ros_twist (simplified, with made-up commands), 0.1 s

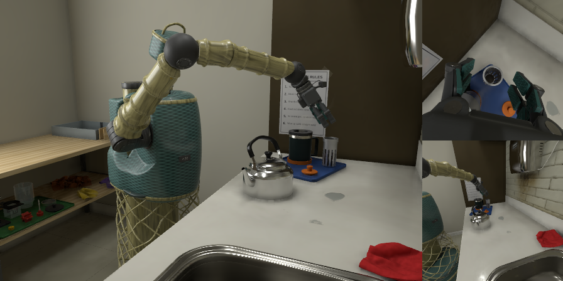R 635 399 194, 38 43 -82, 74 -67 -1, 80. Camera 1461 -789 407, -79 58 -21, 60 80 0

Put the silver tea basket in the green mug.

twist: {linear: {x: 0.015, y: 0.005, z: 0.001}, angular: {x: 0.04, y: -0.10, z: -0.07}}
gripper: {position: 0.080}
